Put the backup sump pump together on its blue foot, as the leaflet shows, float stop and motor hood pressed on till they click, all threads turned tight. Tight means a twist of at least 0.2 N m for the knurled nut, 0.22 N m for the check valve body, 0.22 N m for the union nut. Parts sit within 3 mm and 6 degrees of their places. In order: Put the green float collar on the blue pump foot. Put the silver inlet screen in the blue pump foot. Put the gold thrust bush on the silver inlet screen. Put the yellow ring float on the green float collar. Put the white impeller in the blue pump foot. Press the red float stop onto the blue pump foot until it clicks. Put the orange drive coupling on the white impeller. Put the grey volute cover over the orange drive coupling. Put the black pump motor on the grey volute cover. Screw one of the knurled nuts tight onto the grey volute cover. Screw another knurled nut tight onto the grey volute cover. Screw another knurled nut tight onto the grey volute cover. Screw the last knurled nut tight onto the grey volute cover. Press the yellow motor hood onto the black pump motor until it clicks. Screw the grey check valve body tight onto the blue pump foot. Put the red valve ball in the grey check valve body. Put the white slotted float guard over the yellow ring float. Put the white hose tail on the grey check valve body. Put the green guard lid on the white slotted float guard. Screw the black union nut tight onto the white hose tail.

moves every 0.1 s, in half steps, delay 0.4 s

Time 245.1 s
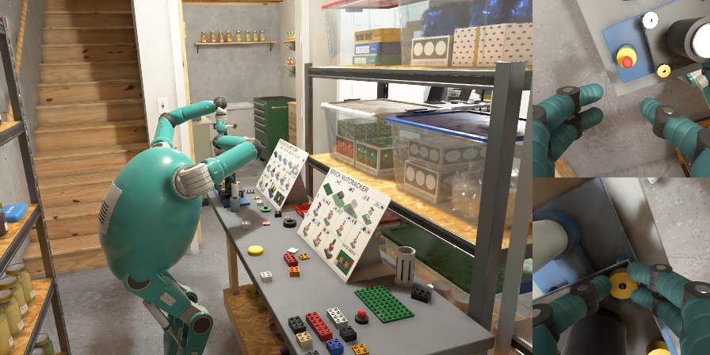C515 R443647743500600500400500508013t500483644i512513646m488515646e483585680 L441604786500600500489500401031t500525645i512477647m488477647e369568792

hold
R499498504500516498500
R499498504500528498500
R499498504502520500500
hold
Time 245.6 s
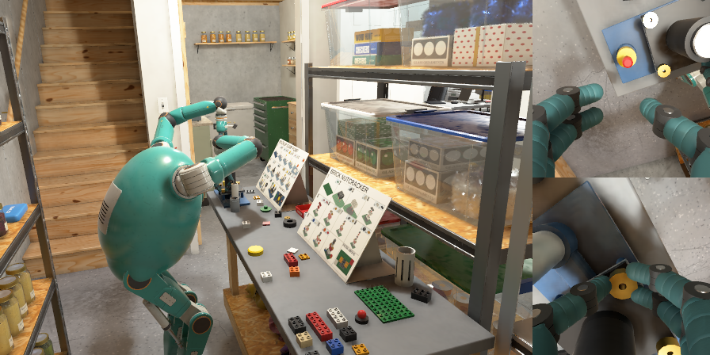C515 R443647743500600500402500521013t500483644i512512646m488515646e483584680 L441604786500600500489500401031t500525645i512477647m488477647e369568792

hold
R501498504500516500500
R501498504500528500500
R501498504500520500500
Ri500485493m500480491
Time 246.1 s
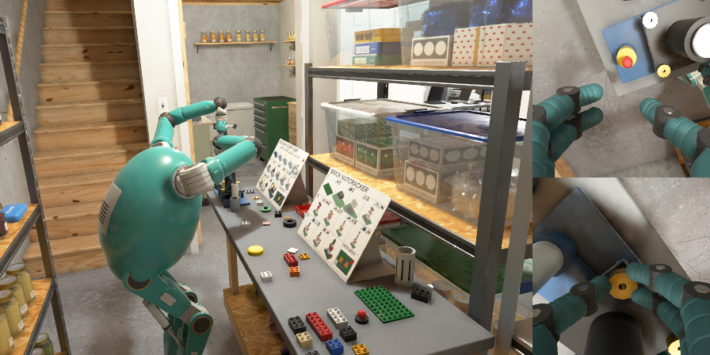C515 R443647743500600501406500533013t500483644i512512646m488515646e483584680 L441604786500600500489500401031t500525645i512477647m488477647e369568792

hold
hold
R501498504502516499500
R501498504502528499500
R501498504500522500500
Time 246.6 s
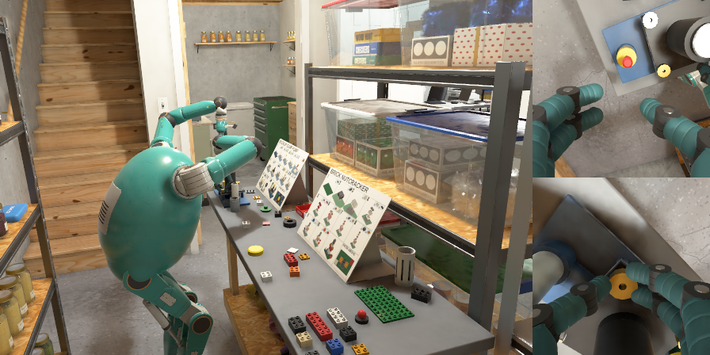C515 R443647742500600500411500545013t500483644i512512646m488515646e483584680 L441604786500600500489500401031t500525645i512477647m488477647e369568792

hold
hold
R500500500500500500500
hold
hold
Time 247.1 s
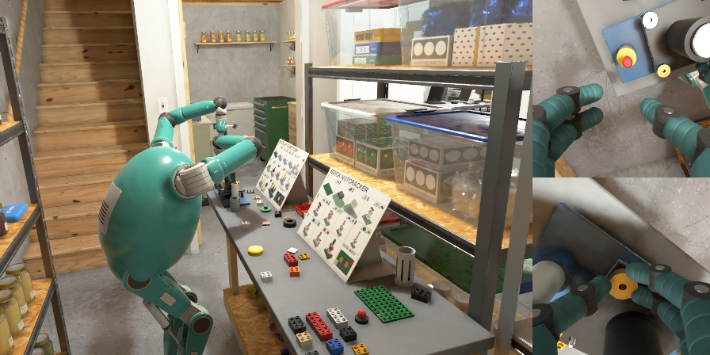C515 R443647742500600500418500557013t500483644i512512646m488515646e483583680 L441604786500600500489500401031t500525645i512477647m488477647e369568792

hold
Rt500520491i500487494m500482492
Rt500508497i500495498m500492497
Rt500499500i500501500m500501500
Rt500498500i500502500m500502500
Rt500497500i500503500m500503500
Rt500497500i500504500m500503500
Rt500495500i500508500m500505500
Ri500509500
Rt500498500
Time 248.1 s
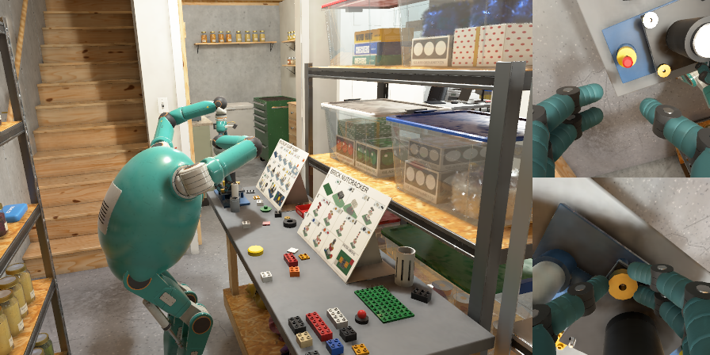C515 R443647742500600500417500556018t500481645i512514646m488518646e483583680 L441604786500600500489500401031t500525645i512477647m488477647e369568792

Rt500499501i500503501
Rt500500501 L500498500
R501486502 L503480497500504500500
R501468502502502500500 L511458490500510500500
R505442495502504500500 L533464469500514500500
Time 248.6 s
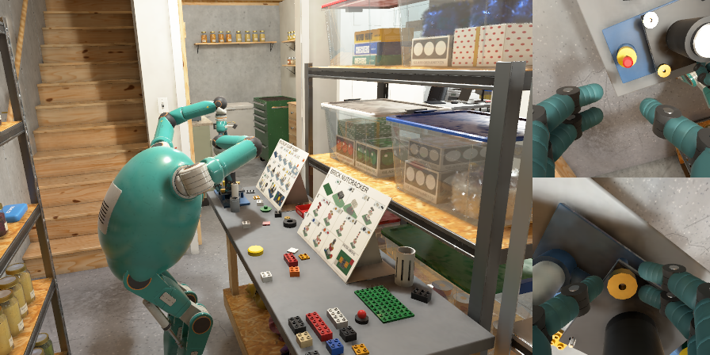C515 R443647743500600500418500557030t500476645i512523646m488523646e483583680 L441604786500600500489500401031t500525645i512477647m488477647e369568792

R512424485500508500500 L557490444500518500500
R530426462500512500500 L571516433500518500500
R547442438500512500500e548460440 L573532432500518500500e571486487
R559462420498512500500e558468424 L573538432500520500500
R564482411498512501500 L571536431500520498500
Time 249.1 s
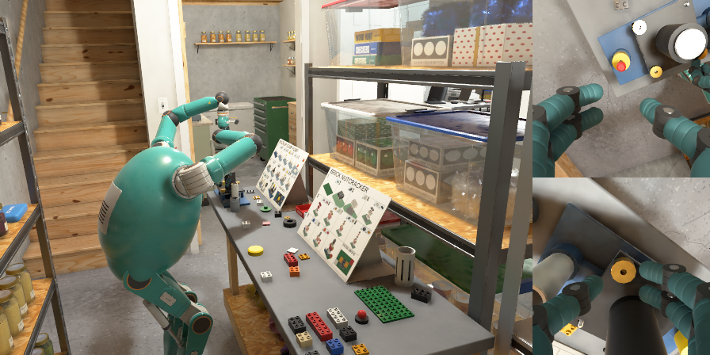C515 R444637742500600501419500558030t500476646i512523647m488523646e483580679 L445598781500600500481500402031t500525645i512477647m488477647e374565792

R566494409498512501500 L569540433498520500500
R566496409498512500500 L571538433498520500500
R566496411498512500500e547498403 L571540433500518498500e578502470
R566494411500512500500e540498399 L571538433500518498500e575502465
R566494411500512502500e533502395 L569538433500520500500e576508461
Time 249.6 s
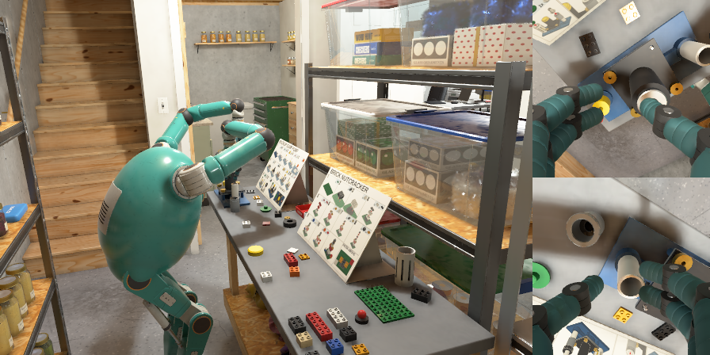C515 R458626723500600501426499567030t500476646i512523647m488523646e496572662 L465607762500600500463500407031t500525645i512477647m488477647e394563789

R566496411498512501500e525504393 L571540433500520500500e577516458
R566496411498512500500e517504393 L569540433499520498500e574518453
R566494411498512500500e509508391 L563538429499520498500
R566492411498512500500e501508391 L556536424500520498500
R566492411500512500500e490504392 L552536416500518498500
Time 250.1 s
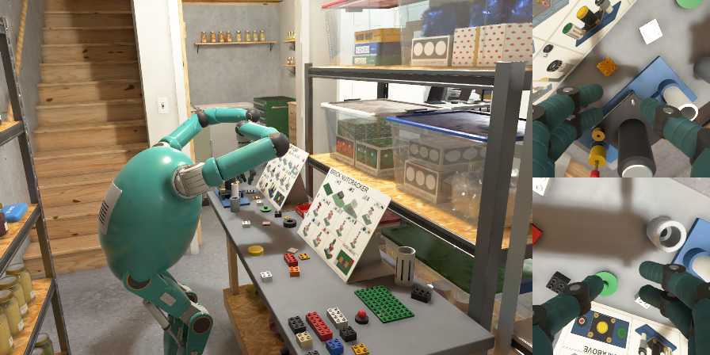C515 R477625698500600501434499575030t500476646i512523647m488523646e509572634 L485618744499600500447500415031t500525645i512477647m488477647e417564780

R564494411500512500500e482504392 L545536412500518500500
R566494411498512500500e476504401 L539534411500520500500
R566492411498512500500 L536532408500520498500
R566494411500512500500 L534532407499520498500
R566494411500512500500 L532532405498520500500
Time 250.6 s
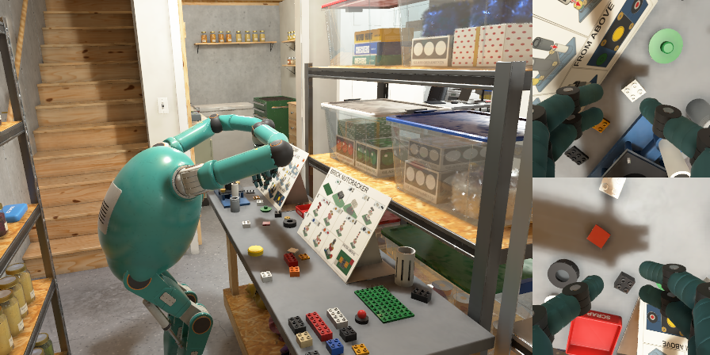C515 R495623674500600501444499583030t500476646i512523647m488523646e511574604 L501628723500600500432500426031t500525645i512477647m488477647e436569765

R568492412500512500500 L532532405500518500500
R568492412500512500500 L534532407500518498500
R565494413498512500500 L534534407500520498500
R559494422498510500500 L528536421500518498500
R550494432500508498500 L521540435500514500500
